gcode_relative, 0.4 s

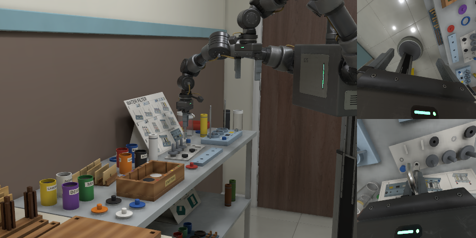R 551 -478 130, 0 0 -100, 54 84 0, 8. L 452 81 408, 0 0 -100, 26 -97 0, 110. Base. Camera 1064 1608 528, -22 -96 -17, -97 22 0

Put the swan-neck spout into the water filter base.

T1 G91 G1 X-0.6 Y0.0 Z90.8 A0.0 B0.0 C0.0 S0.3
